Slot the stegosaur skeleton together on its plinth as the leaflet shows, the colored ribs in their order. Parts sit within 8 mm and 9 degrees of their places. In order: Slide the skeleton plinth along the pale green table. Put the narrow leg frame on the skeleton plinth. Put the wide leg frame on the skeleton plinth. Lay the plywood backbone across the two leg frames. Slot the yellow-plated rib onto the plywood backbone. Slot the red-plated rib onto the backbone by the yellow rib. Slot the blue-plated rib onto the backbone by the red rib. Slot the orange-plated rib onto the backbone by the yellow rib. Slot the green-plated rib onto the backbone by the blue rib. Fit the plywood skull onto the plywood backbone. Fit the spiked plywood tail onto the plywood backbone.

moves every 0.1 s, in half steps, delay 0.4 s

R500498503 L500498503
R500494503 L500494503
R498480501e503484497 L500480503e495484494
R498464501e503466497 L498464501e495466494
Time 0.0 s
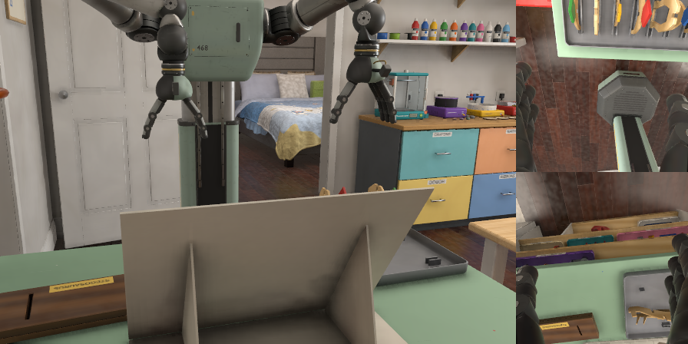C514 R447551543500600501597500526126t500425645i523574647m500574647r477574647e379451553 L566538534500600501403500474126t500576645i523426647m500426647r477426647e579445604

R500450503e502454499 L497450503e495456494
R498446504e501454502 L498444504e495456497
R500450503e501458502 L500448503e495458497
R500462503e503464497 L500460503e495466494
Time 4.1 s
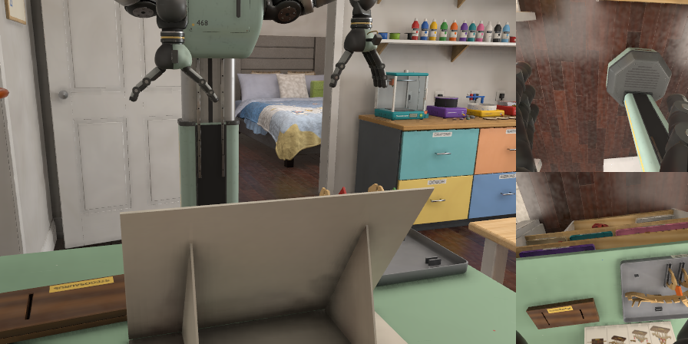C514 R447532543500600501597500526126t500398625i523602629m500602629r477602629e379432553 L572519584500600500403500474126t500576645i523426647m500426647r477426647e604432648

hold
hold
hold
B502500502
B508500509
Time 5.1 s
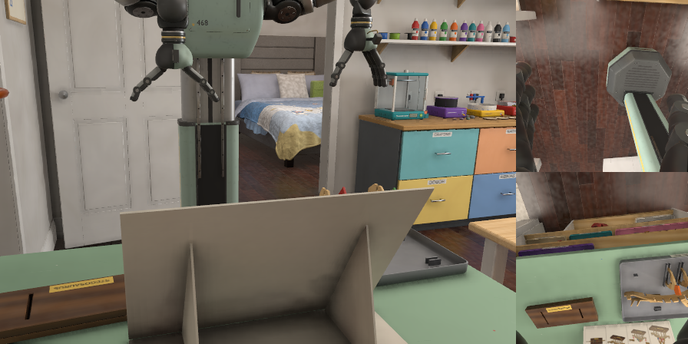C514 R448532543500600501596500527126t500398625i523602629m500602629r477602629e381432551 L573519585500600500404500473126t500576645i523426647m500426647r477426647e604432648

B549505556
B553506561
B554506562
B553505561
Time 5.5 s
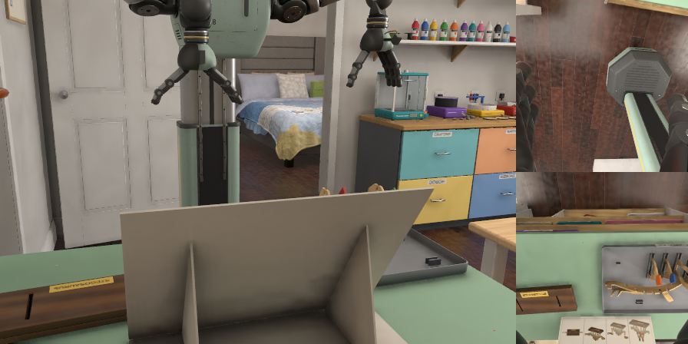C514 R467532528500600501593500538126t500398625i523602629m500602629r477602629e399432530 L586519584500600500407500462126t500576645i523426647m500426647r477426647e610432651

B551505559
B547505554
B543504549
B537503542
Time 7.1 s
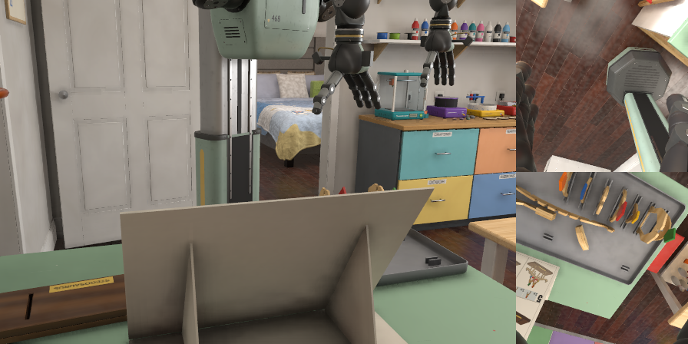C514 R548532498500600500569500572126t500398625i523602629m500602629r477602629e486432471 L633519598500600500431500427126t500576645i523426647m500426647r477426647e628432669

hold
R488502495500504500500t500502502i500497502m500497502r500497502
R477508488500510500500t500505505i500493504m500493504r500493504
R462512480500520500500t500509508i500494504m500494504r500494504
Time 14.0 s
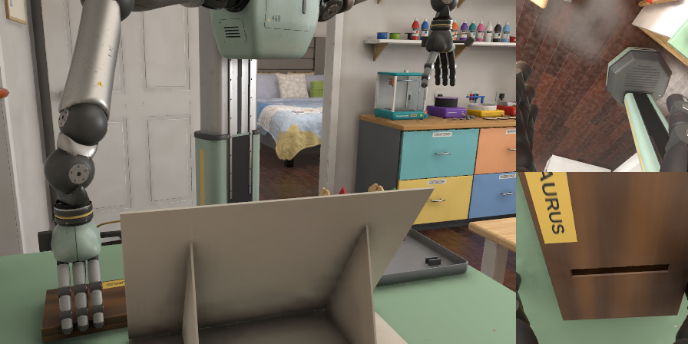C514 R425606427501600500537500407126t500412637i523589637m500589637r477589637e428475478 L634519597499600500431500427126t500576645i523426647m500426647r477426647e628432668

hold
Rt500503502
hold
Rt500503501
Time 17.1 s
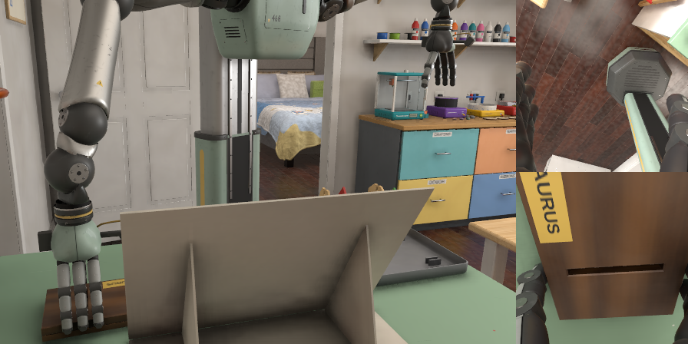C514 R425606426501600499537499407126t500439650i523585639m500584639r477584640e428475478 L634519597499600500431500427126t500576645i523426647m500426647r477426647e628432668

R486500530503504500500r500496502
R484500531501506502500
R484500531501506502500t500503501
R486500530501506502500
R486500530
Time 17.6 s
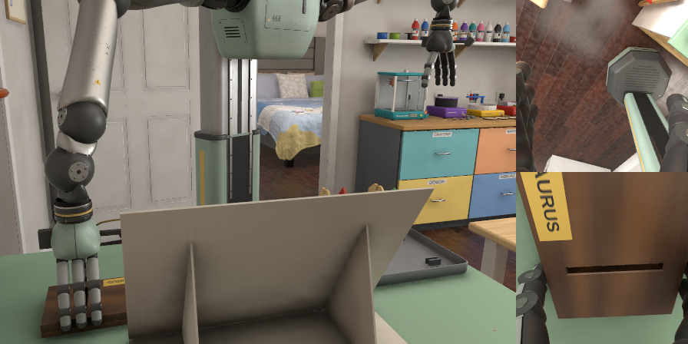C514 R424606429501600499535499406126t500439650i523585639m500584640r477583640e425474479 L634519597499600500431500427126t500576645i523426647m500426647r477426647e628432668

R484500531503504500500
R486500533503506500500i500493504
R486500533501506502500i500492504
R483500533500506500500
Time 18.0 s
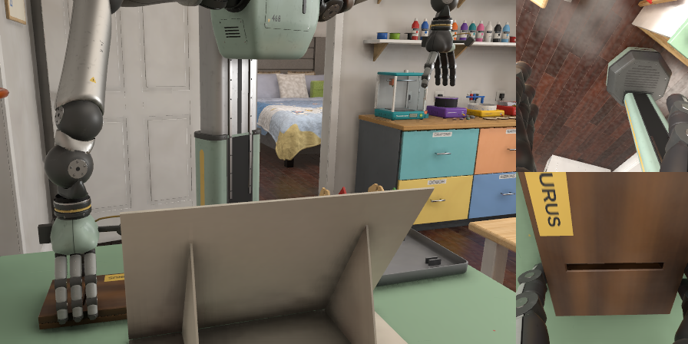C514 R421606434500600499530499405126t500438650i523585639m500584640r477583640e422472481 L634519597499600500431500427126t500576645i523426647m500426647r477426647e628432668

R483500533502504499500i500491504
R484500531503504500500r500498501
R484500531501506502500t500504500
R484500531501506502500
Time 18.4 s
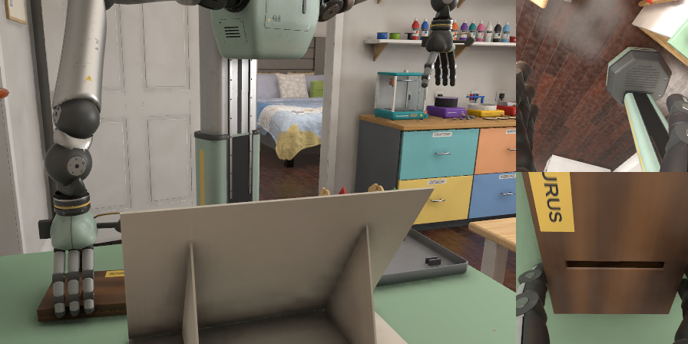C514 R419606439500600499526499403126t500438650i523586639m500584640r477582641e419470483 L634519597499600500431500427126t500576645i523426647m500426647r477426647e628432668

R483500533501504502500r500499501
R483500533501504502500t500504501i500490505
R483500533503504500500
R483500533503504500500r500496502
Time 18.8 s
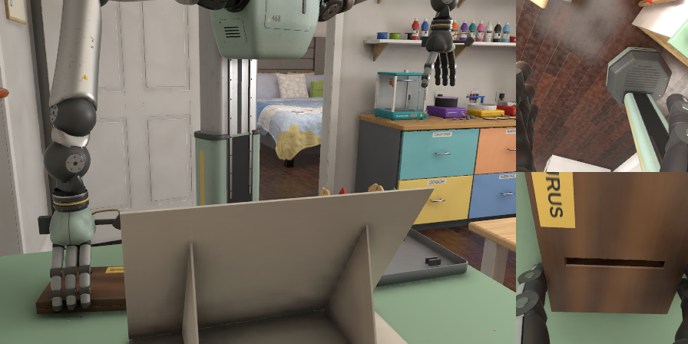C514 R417606444501600499522499402126t500438650i523586639m500584640r477582641e416468484 L634519597499600500431500427126t500576645i523426647m500426647r477426647e628432668

R483500533501506502500m500496502
R483500533501506502500i500489505
R483500533501504502500
R482500531501504502500t500505501i500488506r500498501
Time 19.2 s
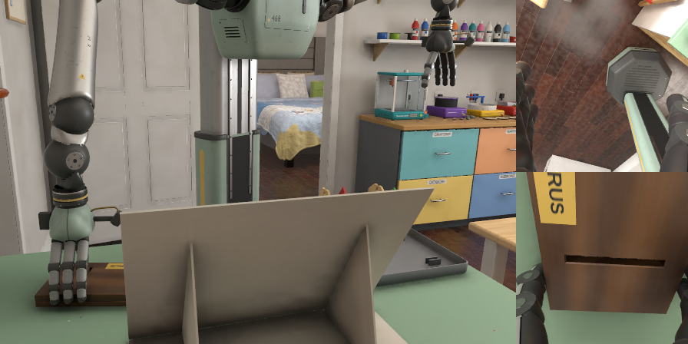C514 R414606449501600499518499402126t500438649i523587638m500584640r477582641e413466486 L634519597499600500431500427126t500576645i523426647m500426647r477426647e628432668

R482500531502506499500
R483500533
R485500528501504502500
R486500524i500487506
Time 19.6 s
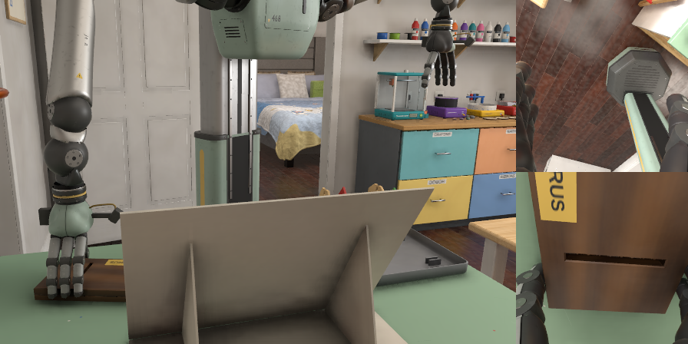C514 R412606454500600499514499401126t500437649i523587638m500584640r477581642e411465488 L634519597499600500431500427126t500576645i523426647m500426647r477426647e628432668

R490500519
R492500512
hold
Rm500497501r500499500
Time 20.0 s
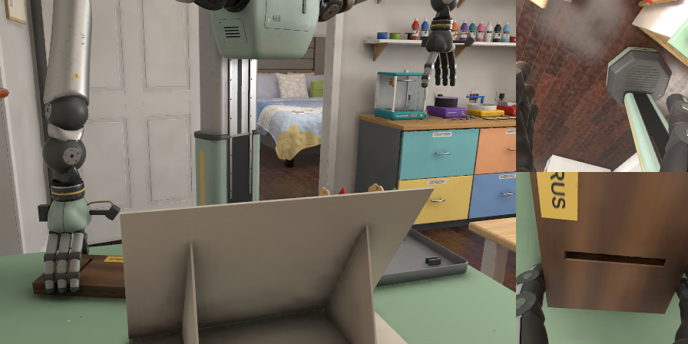C514 R409606458501600499509499400126t500437649i523587638m500584640r477581642e410463489 L634519597499600500431500427126t500576645i523426647m500426647r477426647e628432668

Rt500505501i500490505m500498501
Rt500502501i500497502m500499501
Rt500499500i500501500m500501500r500501500
Ri500501500
Rt500499499i500500499m500501499r500501499
Rt500498499i500500499r500501499
Rt500496498i500502497m500503497r500503497
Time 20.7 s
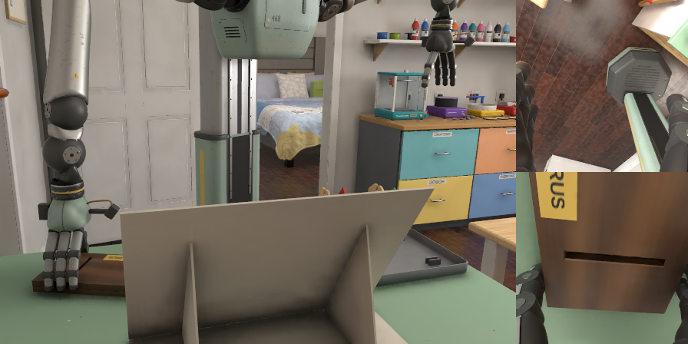C514 R409606460501600499509499400126t500437649i523587638m500585640r477581642e409463489 L634519597499600500431500427126t500576645i523426647m500426647r477426647e628432668

Rt500486494i500506496m500508495r500509494
Rt500476487i500511492m500513491r500512492
Rt500472484i500512493m500514492r500515492
Rt500475484i500508495m500509494r500512493
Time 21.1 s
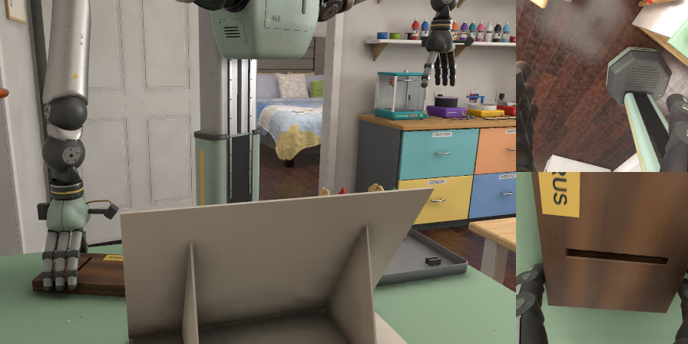C514 R408606460500600500509500400126t500436648i523590636m500587639r477583641e409463489 L634519597499600500431500427126t500576645i523426647m500426647r477426647e628432668

Rt500483488
Rt500490492
Rr500499500
Rm500499500
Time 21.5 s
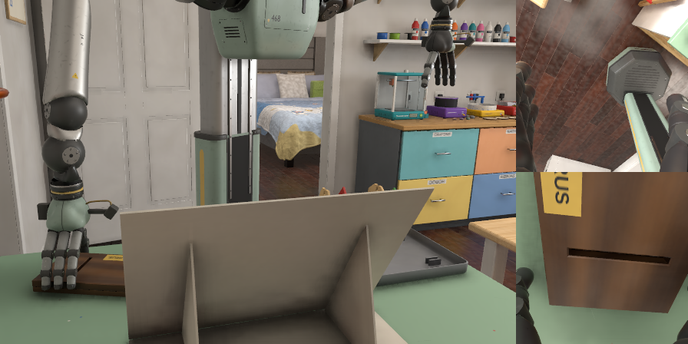C514 R408606461500600500509500400126t500417640i523598631m500598631r477594634e409463489 L634519597499600500431500427126t500576645i523426647m500426647r477426647e628432668

Ri500499501m500498501
Rt500499499i500498502
Ri500497502
Ri500498501
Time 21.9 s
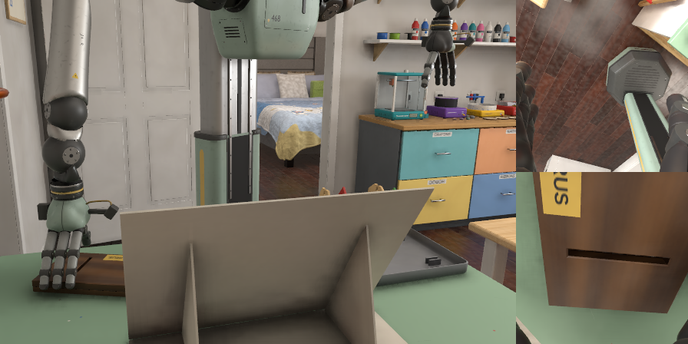C514 R408606460500600500509500400126t500401628i523603628m500602629r477599631e409463489 L634519597499600500431500427126t500576645i523426647m500426647r477426647e628432668

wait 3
R500496503
R500484503
R501472502
R500458503
R500450500
R498446501
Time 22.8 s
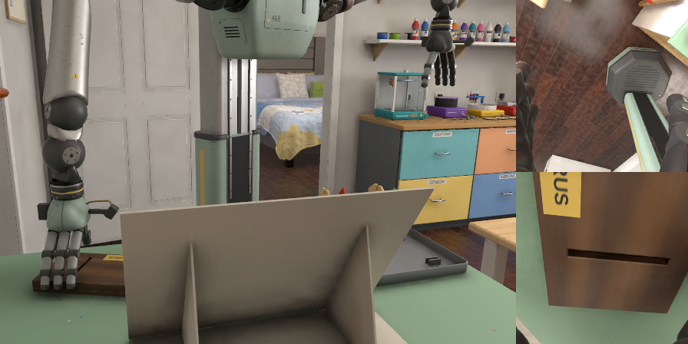C514 R408606460500600500509500400126t500400627i523599631m500598631r477597632e409463489 L634519597499600500431500427126t500576645i523426647m500426647r477426647e628432668

R500448503
R500456503
R500470503
R498482501
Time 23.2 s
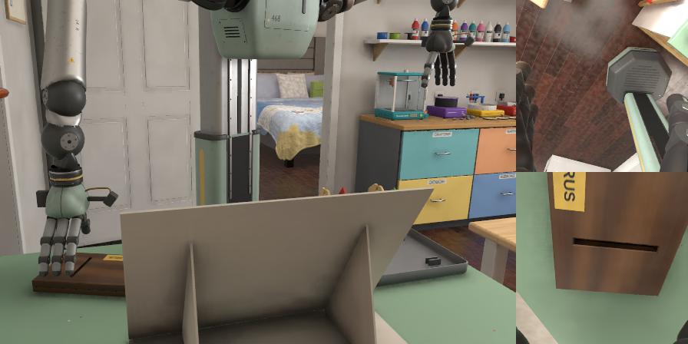C514 R408598460500600500509500400126t500400627i523599631m500598631r477597632e405457494 L634519597499600500431500427126t500576645i523426647m500426647r477426647e628432668

hold
R501498502
hold
hold
